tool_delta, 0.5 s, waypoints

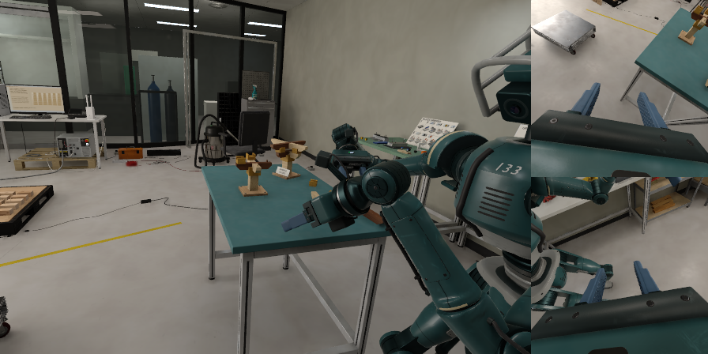R 280 276 850, 5 58 -81, -100 0 -7, 50. L 87 273 584, -55 62 56, 72 1 69, 66. Base. Camera 1325, 2 30 95, 100 -5 0

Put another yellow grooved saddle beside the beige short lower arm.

R500500500 L500500500500500500500 B392431562
